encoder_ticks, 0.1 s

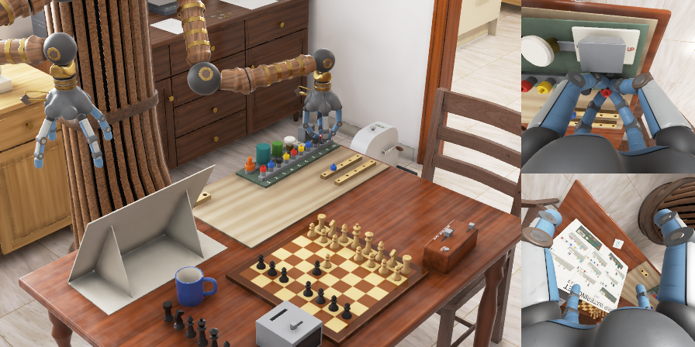R joints 96 78 -90 128 80 -97 -58, 451 -498 1089, 0 0 -100, 0 100 0, 195, tips 0 -110 179, 109 0 179, 0 109 179, -109 0 179. L joints -40 41 97 105 -37 -97 -105, 547 438 814, 6 -3 -100, -75 65 -6, 14, tips 0 14 175, 16 6 174, -3 -20 176, -15 0 175. Torso joints 447. Base. Camera 2087 -1455 2042, -61 62 -49, 72 70 -1
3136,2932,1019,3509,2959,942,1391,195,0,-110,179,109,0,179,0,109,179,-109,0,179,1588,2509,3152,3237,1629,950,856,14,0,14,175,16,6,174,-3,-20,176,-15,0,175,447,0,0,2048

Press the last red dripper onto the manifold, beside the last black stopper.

3136,2933,1019,3509,2959,942,1390,195,0,-110,179,109,0,179,0,109,179,-109,0,179,1588,2509,3152,3235,1629,951,857,0,0,2,168,-1,0,163,0,3,163,4,0,163,447,0,0,2048
